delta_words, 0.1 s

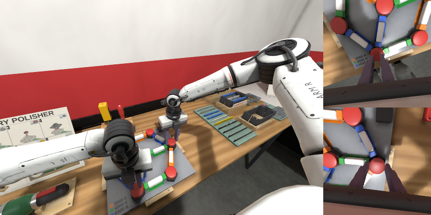R 53 473 379, 0 100 -1, 93 1 37, 47. L -94 451 165, 0 100 0, 98 0 21, 18. Base. Head -26 34. Camera 545, 0 56 83, 100 0 0

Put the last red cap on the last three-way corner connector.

R left 1 down 2 away 1 close 9 L right 0 tipaway 0 B500500500
